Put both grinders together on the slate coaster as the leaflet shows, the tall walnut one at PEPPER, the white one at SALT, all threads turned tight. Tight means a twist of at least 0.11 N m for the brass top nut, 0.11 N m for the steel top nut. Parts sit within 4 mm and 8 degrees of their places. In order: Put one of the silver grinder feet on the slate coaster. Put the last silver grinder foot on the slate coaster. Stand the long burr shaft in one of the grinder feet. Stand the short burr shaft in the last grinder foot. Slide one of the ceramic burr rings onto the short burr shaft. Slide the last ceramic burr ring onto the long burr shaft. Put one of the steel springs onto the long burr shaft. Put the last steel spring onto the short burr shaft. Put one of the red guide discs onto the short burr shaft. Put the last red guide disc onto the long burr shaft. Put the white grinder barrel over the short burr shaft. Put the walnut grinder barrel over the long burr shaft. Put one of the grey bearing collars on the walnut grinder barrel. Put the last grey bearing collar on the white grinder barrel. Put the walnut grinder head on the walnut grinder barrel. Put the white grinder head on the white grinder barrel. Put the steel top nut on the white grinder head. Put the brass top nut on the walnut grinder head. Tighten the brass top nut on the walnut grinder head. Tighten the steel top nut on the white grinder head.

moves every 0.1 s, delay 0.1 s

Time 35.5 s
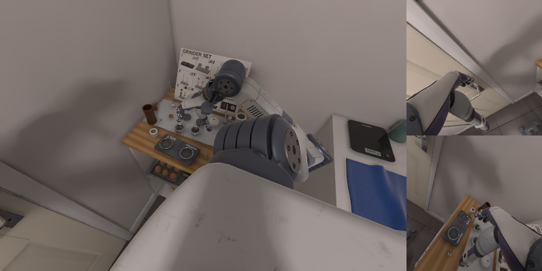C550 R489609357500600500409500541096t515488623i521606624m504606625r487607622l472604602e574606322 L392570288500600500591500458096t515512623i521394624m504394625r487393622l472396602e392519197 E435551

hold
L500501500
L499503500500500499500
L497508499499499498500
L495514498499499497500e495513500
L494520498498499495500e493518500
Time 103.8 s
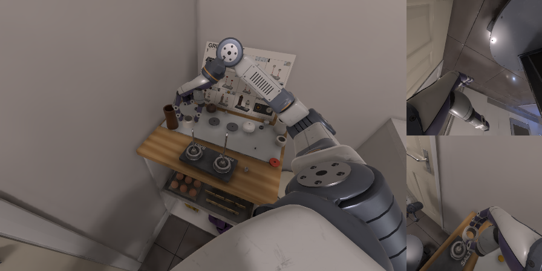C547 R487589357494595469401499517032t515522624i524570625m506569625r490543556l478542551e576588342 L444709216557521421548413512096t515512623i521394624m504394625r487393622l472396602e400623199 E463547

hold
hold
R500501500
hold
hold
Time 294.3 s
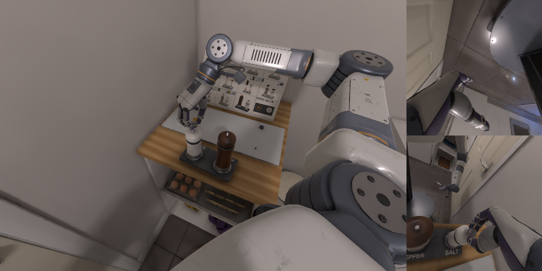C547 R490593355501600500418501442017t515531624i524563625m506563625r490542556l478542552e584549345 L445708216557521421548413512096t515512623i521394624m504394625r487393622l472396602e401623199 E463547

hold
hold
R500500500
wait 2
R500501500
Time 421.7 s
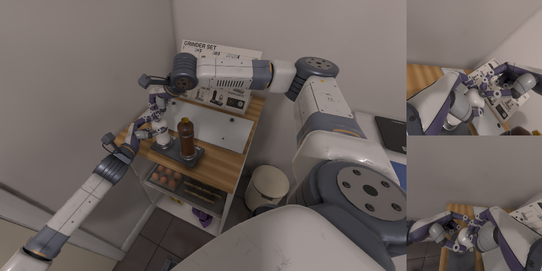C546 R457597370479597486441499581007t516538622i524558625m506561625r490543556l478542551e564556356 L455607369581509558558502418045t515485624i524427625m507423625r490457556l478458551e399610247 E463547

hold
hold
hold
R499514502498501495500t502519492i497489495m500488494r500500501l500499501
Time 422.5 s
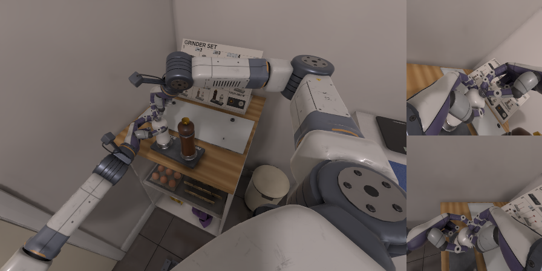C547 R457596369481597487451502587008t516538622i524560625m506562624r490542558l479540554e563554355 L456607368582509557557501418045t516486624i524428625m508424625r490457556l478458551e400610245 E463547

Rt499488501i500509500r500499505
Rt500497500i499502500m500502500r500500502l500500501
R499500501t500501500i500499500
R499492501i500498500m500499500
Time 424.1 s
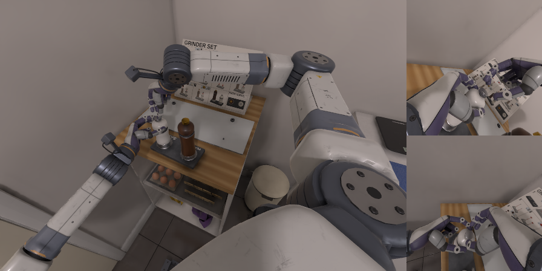C547 R457593369482597487451503587033t515523625i524571625m507570625r490540566l479539559e562553355 L456607368581509557557501418045t517486624i524428625m508424625r490457556l478458551e400610245 E463547

R500478501 L500501500t499500500i500501500m500501500
R500470500i500503500 Lt500502500i500498500m500498500
R500470500 L498501499t500504500i500496500m501496500
R500471500 L487499491t501508500i500487500m500489500r500501502l500501501
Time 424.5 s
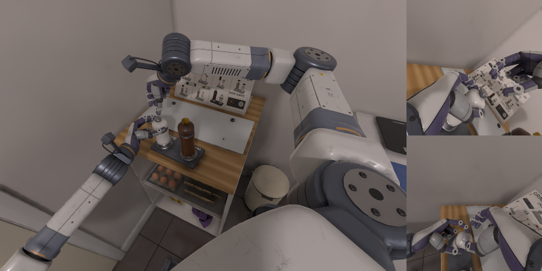C547 R457586369482597487451503587040t515520625i524574625m507574625r490540566l479539559e561550355 L456607368581509557558501418049t516489624i525427625m508423625r490457556l478458551e400610245 E463547

R500475500 L474497482t500511500i499481500m499487500r500503503l501502505
R499485500 L464496476t499507500i499486500m499491500r500502506l500501503
L462496474t499502500i499495500r500501504l501501505
L465496475i500501500l501501504
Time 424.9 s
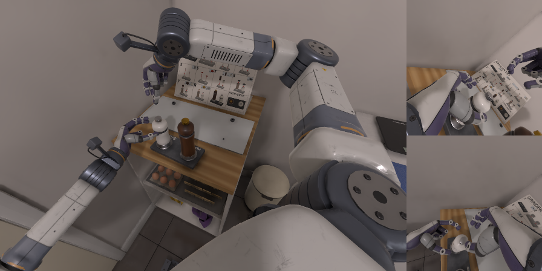C547 R457576369482597487451503587040t515519625i524574625m507574625r490540566l479539559e560547355 L449606363581509558558500418071t516497624i524411625m507411625r490459559l478460554e393608238 E463547

L472497480m499500500r500500502
R501500500 L484498488t500499500r500500502l500501502
Lr500500502
Lr500500502l500500501
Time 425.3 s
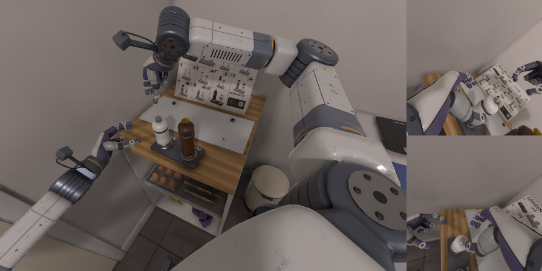C547 R457576369482597487451503587040t515519625i524574625m507574625r490540566l479539559e560547355 L435605354581509558558500418073t515497624i524410625m506410625r490460563l479461558e384603229 E463547

Lr500500502
Lr500500502
hold
hold
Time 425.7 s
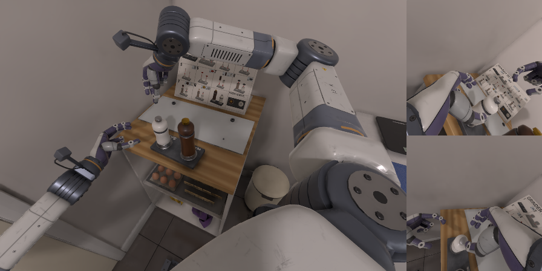C547 R457576369482597487451503587040t515519625i524574625m507574625r490540566l479539559e560547355 L435605354581509557558500418073t515497624i524410625m506410625r490460565l478461559e384603229 E463547

hold
hold
hold
hold
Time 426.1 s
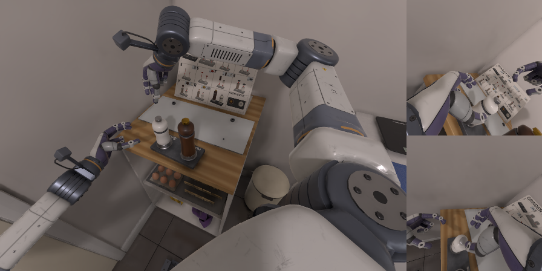C547 R457576369482597487451503587040t515519625i524574625m507574625r490540566l479539559e560547355 L435605354581509557558500418073t515497624i524410625m506410625r490460566l478461559e384603229 E463547

hold
hold
hold
hold
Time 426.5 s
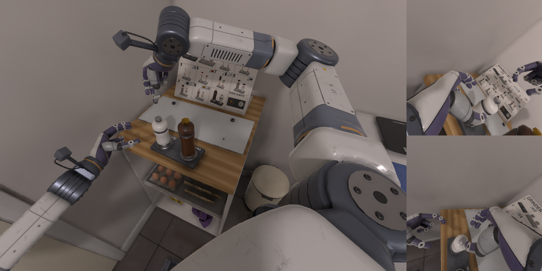C547 R457576369482597487451503587040t515519625i524574625m507574625r490540566l479539559e560547355 L435605354581509557558500418073t515497624i524410625m506410625r490460566l478461559e384603229 E463547

done
